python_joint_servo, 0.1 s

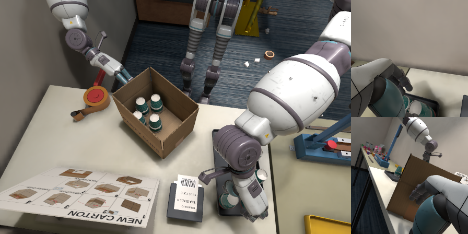R joints 93 65 -117 96 -5 31 76, 602 -250 78, 3 45 -89, 43 80 42, 110, tips 22 -7 153, 30 123 155, 6 124 154. L joints 104 25 -117 58 66 -72 105, 928 292 142, 1 -1 -100, -49 -87 1, 54, tips 22 -21 153, 30 -95 154, 6 -96 155. Torso joints 535. Base. Camera 1032 104 784, -44 -12 -89, -33 95 3
right.servo_j([1.632, 1.131, -2.041, 1.682, -0.085, 0.540, 1.334])
right.gripper.move(0.110)
right.move_thumb(0.022, -0.007, 0.153)
right.move_index(0.030, 0.123, 0.155)
right.move_middle(0.006, 0.124, 0.154)
left.servo_j([1.812, 0.429, -2.038, 1.009, 1.150, -1.257, 1.839])
left.gripper.move(0.054)
left.move_thumb(0.022, -0.021, 0.153)
left.move_index(0.030, -0.095, 0.154)
left.move_middle(0.006, -0.096, 0.155)
torso.move(0.535)
base.move(0.000, 0.000, 0.000)

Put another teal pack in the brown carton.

right.servo_j([1.631, 1.131, -2.040, 1.681, -0.085, 0.541, 1.334])
right.gripper.move(0.111)
right.move_thumb(0.022, -0.008, 0.153)
right.move_index(0.030, 0.124, 0.154)
right.move_middle(0.006, 0.124, 0.155)
left.servo_j([1.811, 0.428, -2.038, 1.009, 1.148, -1.256, 1.841])
left.gripper.move(0.055)
left.move_thumb(0.022, -0.020, 0.153)
left.move_middle(0.006, -0.095, 0.155)
